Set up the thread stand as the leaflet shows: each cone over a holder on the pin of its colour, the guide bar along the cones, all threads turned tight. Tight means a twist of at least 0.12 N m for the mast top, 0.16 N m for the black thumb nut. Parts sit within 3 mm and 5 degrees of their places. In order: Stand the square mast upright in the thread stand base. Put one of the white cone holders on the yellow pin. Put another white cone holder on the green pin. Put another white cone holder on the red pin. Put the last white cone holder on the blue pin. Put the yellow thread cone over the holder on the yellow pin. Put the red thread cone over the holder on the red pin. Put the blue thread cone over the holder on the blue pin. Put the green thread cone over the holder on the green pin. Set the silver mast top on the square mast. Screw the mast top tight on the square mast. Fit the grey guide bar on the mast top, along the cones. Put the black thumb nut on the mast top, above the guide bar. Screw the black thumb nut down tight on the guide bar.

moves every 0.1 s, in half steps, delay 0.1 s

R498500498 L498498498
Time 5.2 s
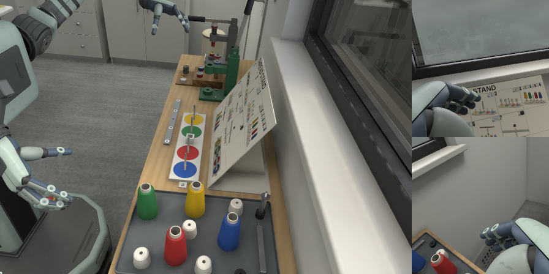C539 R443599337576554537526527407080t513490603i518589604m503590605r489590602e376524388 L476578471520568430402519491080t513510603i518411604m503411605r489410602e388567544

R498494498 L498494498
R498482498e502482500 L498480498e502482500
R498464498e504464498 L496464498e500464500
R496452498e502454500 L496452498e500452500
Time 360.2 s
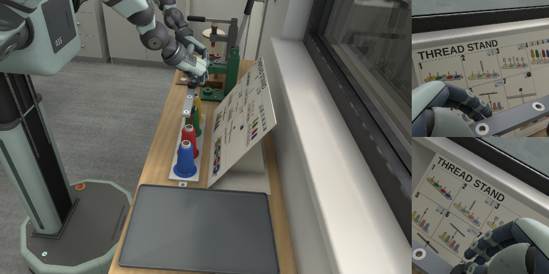C539 R499605442506592538600497492000t513535603i521548606m505547605r492534556e440514385 L497611477495571429400500507022t513478604i520444605m506443605r492466555e435545562

R486514504500498504500t499469502i500510500m500511500
Rt499464501i500511500m500512500
Rt499466499i500509500m500510500
Rt498465498
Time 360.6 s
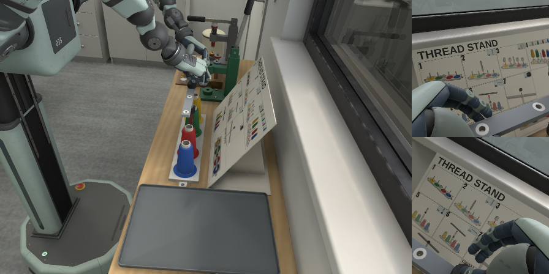C539 R499606442506592539600497492018t514527604i520558606m506558605r492534556e440514385 L497611477495571429400500507022t513478604i520444605m506443605r492466555e435545562

Rt497464498i500503500
Rt498464497
Rt497464498
Rt498465497 Lt499499500
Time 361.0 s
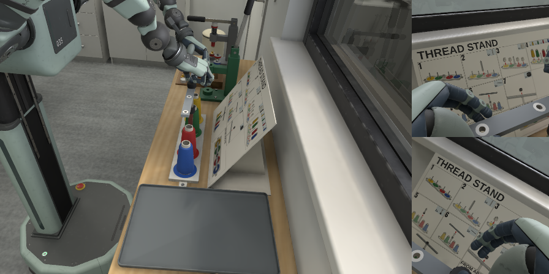C539 R499606442506592539600497492030t515522603i520564606m506565605r492534556e440514385 L497611477495571429400500507022t513478604i520444605m506443605r492466555e434545562

R478510506t497467498
Rt498467498
Rt499469498
Rt500470498
Rt500472498
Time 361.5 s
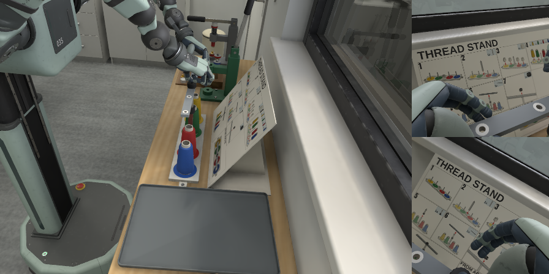C539 R499605442506592539600497492031t515521604i520564606m506565605r492534556e440514385 L497611477495571429400500507021t512478605i520444605m506443605r492466555e434545562

Rt498493499
Rt498514502
Rt498518502
R500498496t499514501
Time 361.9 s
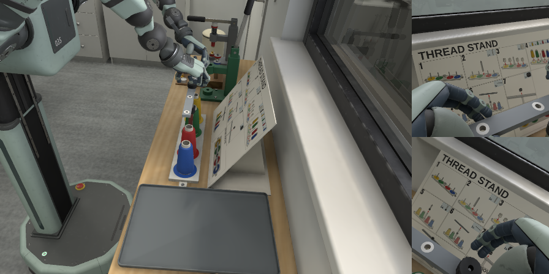C539 R497607443504592538600499493052t514500604i520564606m506565605r492534556e441514386 L497611477495571429400500507021t512477605i520443605m506443605r492466555e434545562

R500498494 Lt501500500
hold
hold
R496500498500496500500
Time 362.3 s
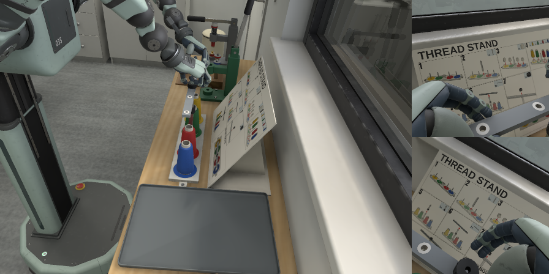C539 R497607443504592538600498493038t513513605i520564606m506565605r492534556e441514385 L497611477495571429400500507021t513477605i520444605m506443605r492466555e434545562

R490500500500480500500
R484502498500458500500
R490500498500434500500
R498498498500414500500
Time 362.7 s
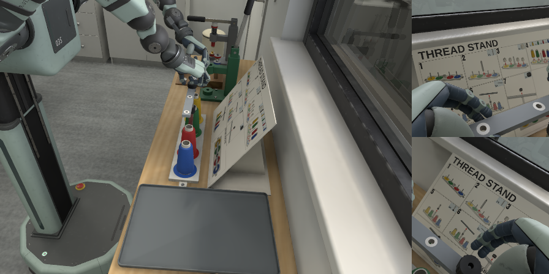C539 R496608443498593538600499509038t513513605i520564606m506565605r492534556e440516380 L497611477495570429400500507021t513477605i520444605m506443605r492466555e435545562

R504498500500404500500
R504498502500402500500
R502500504500402500500
R500500504500406500500i500499500m500498500
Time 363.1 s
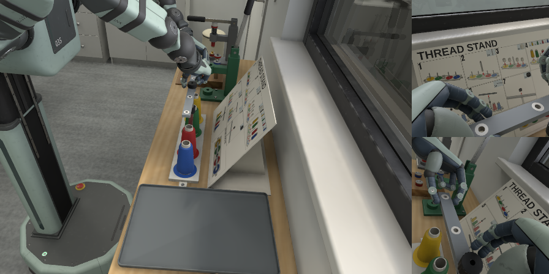C539 R496608443474592528573500569038t513513605i520564606m506565605r492534556e445524374 L497611477495571429400500507021t513477605i520444605m506443605r492466555e435545562

R498500502500422500500t500501500i500498500m500499500
R496498500500444500500t500508499i499495499m500495499r500500498
R496498500500470500500t500502500i500500499m500499500r500500499
R496498498i500501500
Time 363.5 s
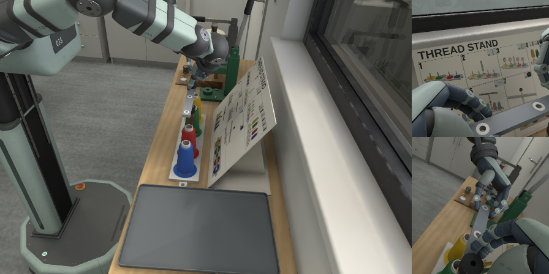C539 R496608443463592509523500597035t513515604i520562605m505563605r492534556e452533383 L497611477495571429400500507021t513478605i520444605m506443605r492466555e434545562

Rm500502500r500500501
R496498498500500500500m500501500
Rt500501500i500499500m500498500
R498500500500502498500t500505500i500495500m500495500
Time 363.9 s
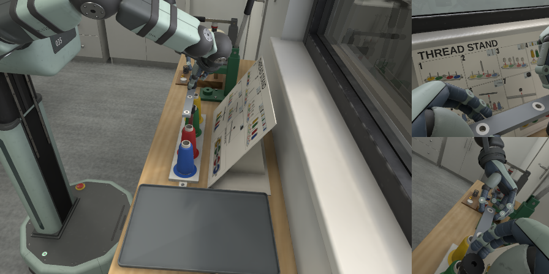C539 R496608443462592507519500598034t513516605i520563605m506563605r492534555e453534384 L497611477495571429400500507021t513478605i520444605m506443605r492466555e434545562

R498502500
R498500498500502498500t500505500i500495500m500495500
R498500498500502500500t500504500i500495500m500495500
R498500498500502500500t500504500i500495500m500501500
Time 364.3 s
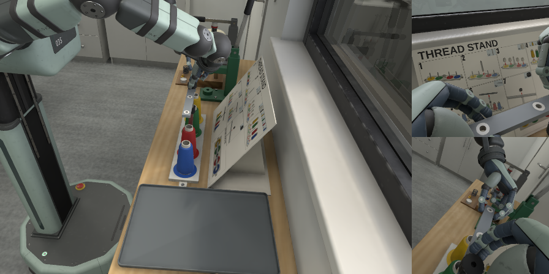C539 R496608443463593507520500598025t513521605i520558605m506559605r492534556e453534384 L497611477495571429400500507021t513478605i520444605m506443605r492466555e434545562

R498500498500504500500t500499500i500494500m500501500
R496498496500518500500t501518494i499492497m499491496r500500499
R496498496500534500500t504534484i497483493m499482492r500500497
R496498494500554500500t504533486i497485494m499484494
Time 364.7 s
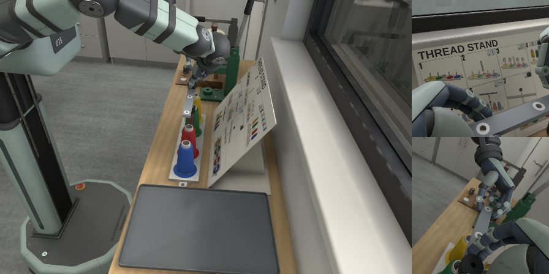C539 R496608443464593510526500597022t513522605i520555606m505558605r492534556e452532382 L497611477495571429400500507021t513478605i520444605m506443605r492466555e434545562

R496498494500566500500m499484493
R496498496500560500500t507534483i498483493m499481491r500500498
R500498496500546500500t510537479i497481492m499477489r500500498
R502498496500526500500t512540475i497479490m499475487r500500498e492496488
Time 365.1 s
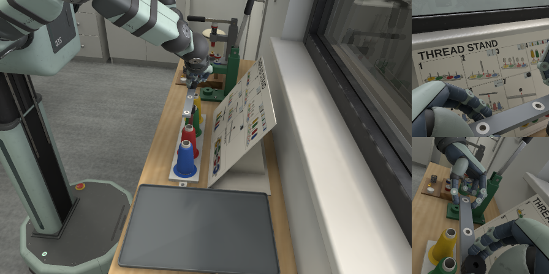C539 R495608443471593523562500578018t507525603i520554605m505559605r492534553e446525376 L497611477495571429400500507022t513478605i520443605m506443605r492466555e434545562

Rt514541474i496478490m499474486r500500498
R500500496r500500498
Ri494483493m500473486r500501498
hold
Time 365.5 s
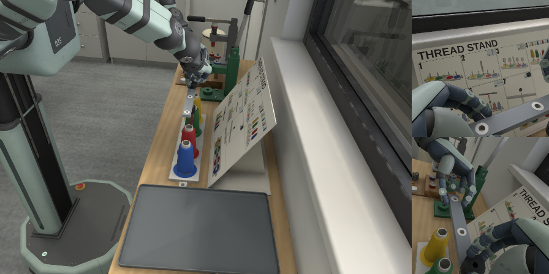C539 R495607444473592527570500571016t506526603i519551604m502558605r492534550e445525374 L497611477495571429400500507022t513478605i520443605m506443605r492466555e435545562

R504504494498502500500t516541473i498482492r500501498 Lm499502500
R500504496498508500500
R498502498498516500500 Li500501500
R498502500498520500500
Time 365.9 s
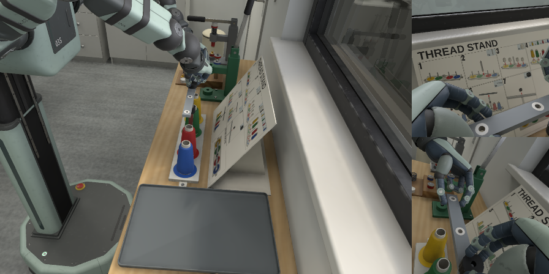C539 R495608443474592528572499569015t510526603i523550604m505558605r491535548e445525374 L497611477495571429400500507021t513477605i520443605m505444606r492466555e435545562

R498502500498518500500i493482491m499473485r500501499 Lm501501499
R498502498498512500500
hold
Rt513540473i490483490r500501500
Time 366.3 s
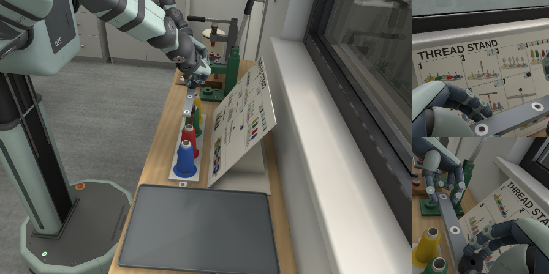C539 R496608443478593531580499560013t510527603i526548604m506558606r491536547e443523373 L497611477495571429400500507021t513477605i520444606m505444605r492466555e435545562

hold
Rt511533482i490483491m498478489
R498500502t505512496i497495498m500492497
Rt501500500i501500500m501500500r500499500
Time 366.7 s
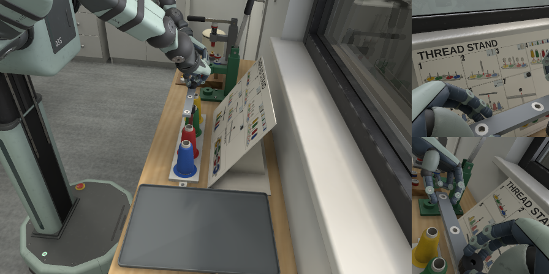C539 R495608443478593531580499559014t509527603i525549604m505558606r491536547e443523373 L497611477495571429400500507021t513477605i520444606m506444605r492466555e435545562

Rt501499500i501501500m502501501
Rm501501500 Lm499500500
Rt501500500i501502500m501501500
Rt502497500i501507501m501503499r500499502
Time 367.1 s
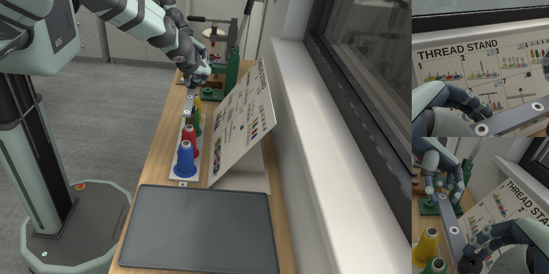C539 R496608443478593530580500559017t509524603i526548603m505560606r491536547e443523374 L497611477495571429400500507021t513477605i520444606m505444605r492466555e435545562

Rt503493500i500512501m501506499r500499504
Rt504489501i497519502m500508500r500498505
Ri494515501r500499505 Lm501500500
Rt501496501i496506501m499502500r500500504
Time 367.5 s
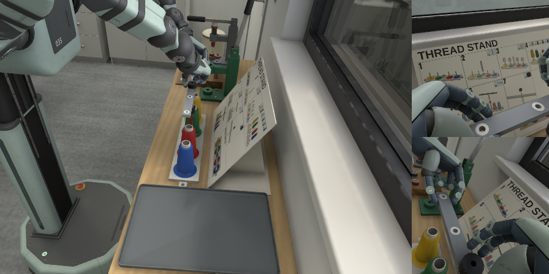C539 R495608443478593530580500560036t512516604i525563605m506566605r492534551e443523374 L497611477495571429400500507021t513478605i520444606m505444605r492466555e434545562

Ri497500500m499499499r500500503
Rm499497499r500500502
Ri499498500m500497500
Ri499499500r500500501
R498498498
hold
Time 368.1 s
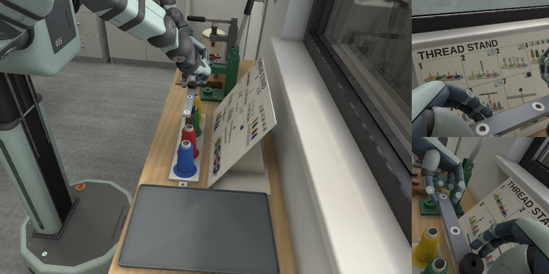C539 R496608443478593530580500559038t513514605i520565605m505564605r492534555e443523374 L497611477495571429400500507021t513478605i520444606m506444605r492466555e434545562

hold
hold
hold
R494498500
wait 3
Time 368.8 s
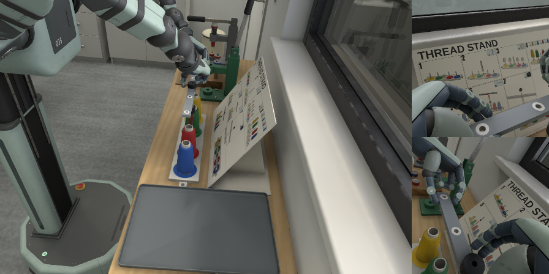C539 R495608443478593530580500559038t513514605i520565605m505564605r492534555e443523374 L497611477495571429400500507021t513478605i520444606m506444605r492466555e434545562

R498496498500480500500
R500494500500456500500
R504496500500430500500
R502498502500414500500t500502500i500499500m500499500
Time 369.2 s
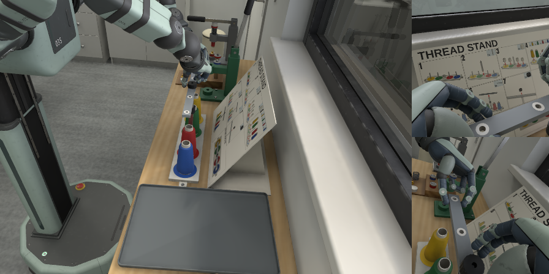C539 R495607443472593524566500576038t513514605i520565605m505564605r492534555e445524375 L497611477495571429400500507021t513478605i520444606m506443605r492466555e434545562

R500500502500424500500t500505500i500498500m500498500
R498500502500444500500t500501500i500499500m500499500
R496498500500468500500t500506499i500497500m500497499
Rt500499500i500499500m500501500 Lt499500500
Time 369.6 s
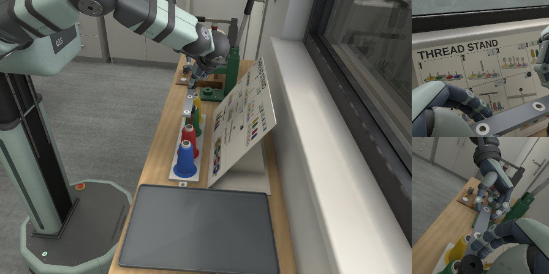C539 R496607443463593508521500598034t513516605i520563605m505563605r492534555e452532383 L497611477495571429400500507021t513478605i520444605m506443605r492466555e434545562

Rm500501500
Ri500501500
Rt500501500i500499500m500499500
R498502498500502500500t500505500i500495500m500495500
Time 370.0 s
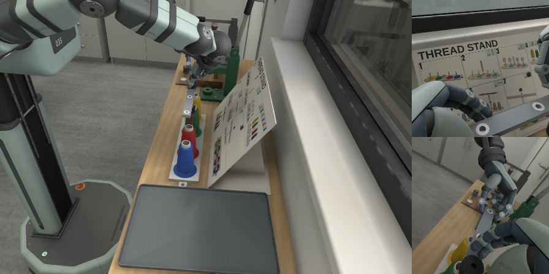C539 R495607443463593507519500598034t513516605i520562605m505563605r492534555e452533384 L497611477495571429400500507021t512478605i520444605m506443605r492466555e434545562

R500506498i500495500
R498504498500502500500t500505500i500495500m500496500
R498500498t500504500i500495500m500495500
R498498498500502500500t500502500i500495500
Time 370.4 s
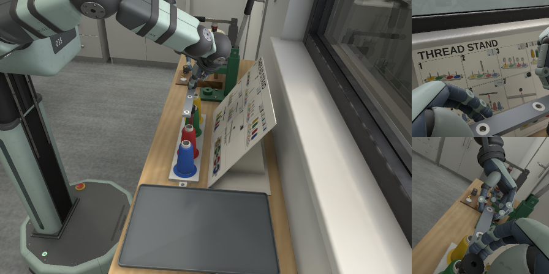C539 R496608443463593507520500598024t513521605i520557605m505559605r492534555e453534384 L497611477495571429400500507021t512478605i520444605m506443605r492466555e434545562

R498498498500506500500t500508498i499496499m500497499
R496500496500516500500t503527490i498488496m499489495r500500498
R496500496500530498500t506542477i497480491m499481490
R496498496500548498500t507544473i497477490m499478489r500500497
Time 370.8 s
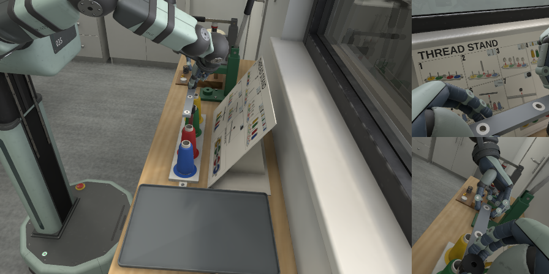C539 R496608443464593510529501596020t512523604i520555605m505557605r492534555e452533383 L497611477495571429400500507021t512478605i520444606m506443605r492466555e434545562

R498498496500564500500t507544472i497477489m499477488
R498496494502570500500t508543473i496478490m499476488r500500498
R500498494500570500500m499475487r500500498
R504498492500560500500m498474486r500500498 Lm499501500
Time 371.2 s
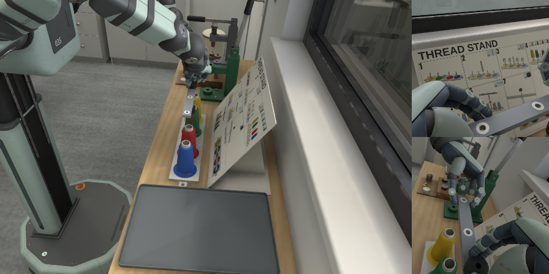C539 R494608444472593525567500574017t506526603i519553604m506559605r492534552e446526376 L497611477495571429400500507022t512478605i520443606m506443605r492466555e434545562

R506498492500544498500e488488490
R506498492500524498500t517541474i497481491m497472485r500500498
Rt519541473r500501498 Li500501499m500502500
hold
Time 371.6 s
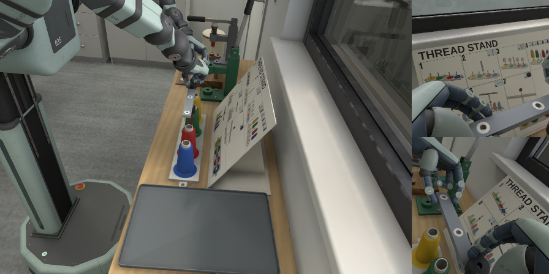C539 R494608444479593531583501555015t502527602i518551604m507559606r492534550e443522374 L497611477495570429400500507022t512478605i520443606m505443606r492466555e435545562

Rt522541473r500501498
R500500496500500500500 Li500502500m500502499
Li500502500
Rt508535476i501481491m499470483r500501499 Li500501500m500501499
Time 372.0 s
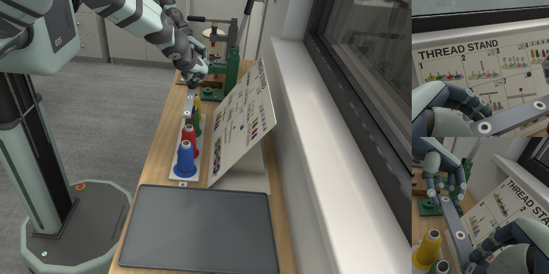C539 R494608446479593531583500556000t519543597i515546602m505554604r492535548e443522375 L497611478495571429400500507021t512478605i520444605m505444605r492466555e435545562

Rt499523483m499479489 Lm500499500
Rt494508496i501487494 Li500499500
Ri500487494m499481490
Rt493508496i499486494m498479488 Lt501498499
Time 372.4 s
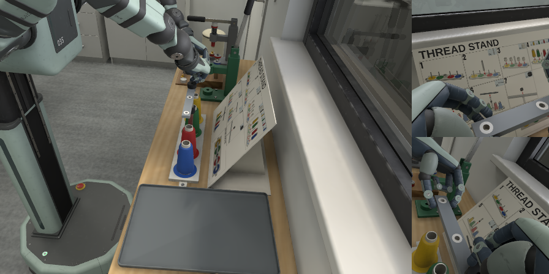C539 R495608446479593531583500556000t526557589i517541601m506550604r492536547e443522375 L497611478495571429400500507022t512479605i520444605m505444605r492466555e435545562

Rt494508495i498486493m498478487
R492502486t496506496i498488493 Lt501499500
R494502482500504502500t492493504i498499498m499488493r500499502
R496502478500506500500t490470514i499516503m499504499r500498506
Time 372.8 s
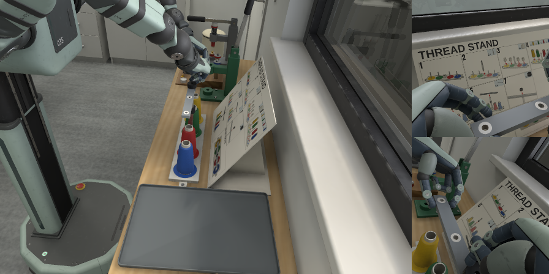C539 R496608446479593531583500556000t529556590i519539601m506551605r492536547e443522374 L497611478495570429400500507022t513478604i520444605m505444605r492466555e435545562

R496502480t489456515i499527504m500513500r500499506 Lt500499500
Rt490458513i500528503m499513499r500500506
Rt491472505i501527502m499509498r500500504
Rt495490500i501516500m499505499
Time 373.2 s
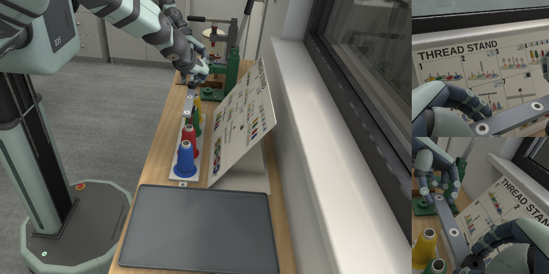C539 R495608443481593532585499553034t519517605i518564604m506564605r492534554e442522373 L496611477495571429400500507022t513477605i520443605m505443605r492466555e435545562

Rt497498500i501501500m500501500
Rt498500500i501494501m500498501
Rt498501500i500492501
hold
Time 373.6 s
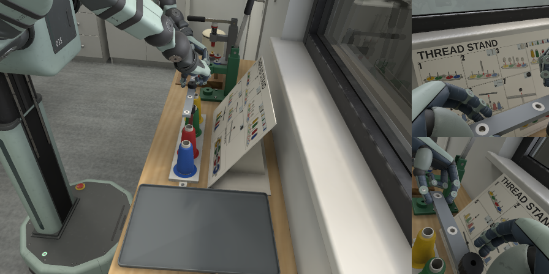C539 R495608443480593532585500553042t515512605i519569605m505566605r492534555e443522374 L497611477495571429400500507022t513478605i520443605m505443605r492466555e435545562

Ri500498500
Ri501499500
R498498498i501499500
Rt499501499
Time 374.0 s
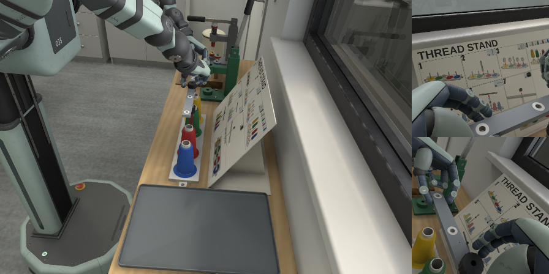C539 R496608443480593532585500553039t513513605i519565605m505565605r492534555e443522374 L497611477495571429400500507022t513478605i520443605m505443605r492466555e435545562

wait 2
R498500498m500499500
R500502500t500504500i500496500m500496500
R498502500500502500500m500495500
Rt500504500i500496500m500495500
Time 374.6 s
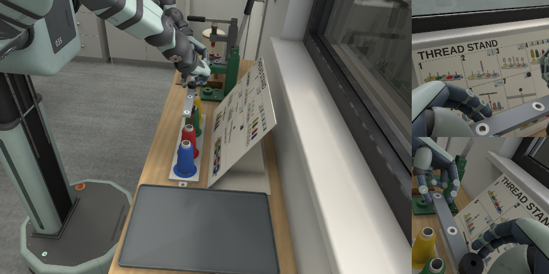C539 R496608443480593532585500553035t513515604i520563605m505563605r492534555e443522374 L497611477495571429400500507022t513478605i520443605m505443605r492466555e434545562

Rt500504500i500496500m500495500
R498498498500504500500t500504500i500496500m500495500
R498498498500512500500i500496500m500495500
R496500498500524500500t500504500i500496500m500500499
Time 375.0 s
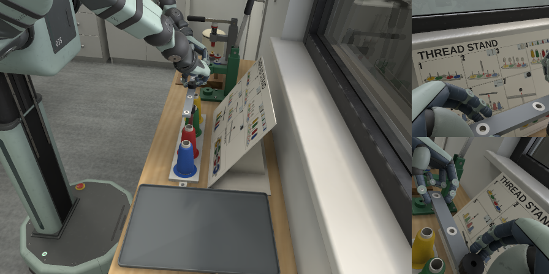C539 R496608443481593532586500551026t513520604i520558605m505558606r492534555e443522374 L497611477495571429400500507022t513478605i520443605m505443605r492466555e434545562

R494500498500538500500t500504500i500496500m500501499
R494498496500546500500t500499500i500498500
R496498498500540500500t501516495i499492498m500488496r500500499
R496500498500530500500t503530487i498485495m499481493r500500497
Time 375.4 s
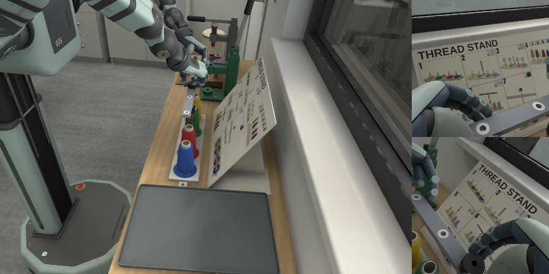C539 R496608443491593536597500525024t513521604i520557605m505559605r492534555e442519376 L497611477495571429400500507022t513478605i520443605m505443605r492466555e434545562

R496500496500516500500t504533485i498483494m499480492
R498498496500506500500t505534484i498483494m499480492
R498498496t507537480i497481492m499478490r500500498
Rt508540476i496479491m499476488r500500498
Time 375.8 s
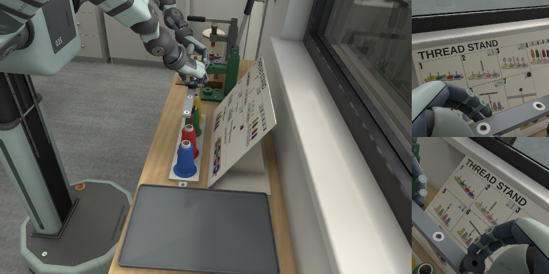C539 R496608443495593537599500515019t511524604i521554605m505557605r492534553e441517379 L497611477495571429400500507022t513478605i520443605m505443605r492466555e435545562

Rt508542474i496479490m499475487r500500498
R498500496500508500500t508541474i496478490r500500498
R498498498500514500500r500500498
R496498500500522500500
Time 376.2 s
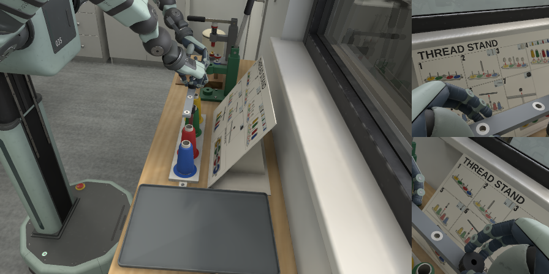C539 R496609443496593537599500511017t512525604i525553605m506557605r492534550e441517380 L497611477495571429400500507022t513478605i520443605m505443605r492466555e435545562

R496498500500528500500t508541474r500501498
R496498498500526500500
R498500498502520500500
Rt512540475m497473485r500501499
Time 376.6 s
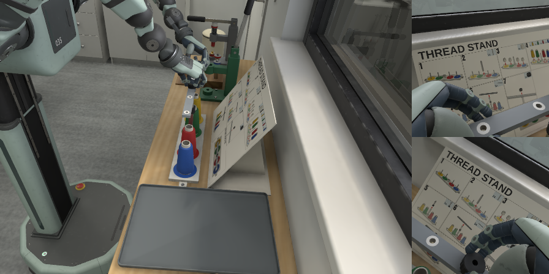C539 R495608444502593537600500493017t508526603i524553605m507558606r492535548e441514386 L497611477495570429400500507022t513478605i520443605m505443605r492466555e435545562

hold
hold
Rt514540474i493479489m497473485
R498500496500502498500
R498500496500508500500
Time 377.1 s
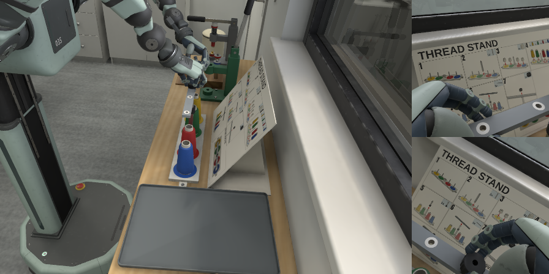C539 R495608444503593537600500491017t508526603i523553605m507558606r492536547e441514387 L497611477495571429400500507022t513478605i520443605m505443605r492466555e435545562

R498500494500516500500t516541474i498478490
R496502492500524500500
R494502488498528500500t508540474i501481491
R482500486498526502500t496512493i502484493m499479489
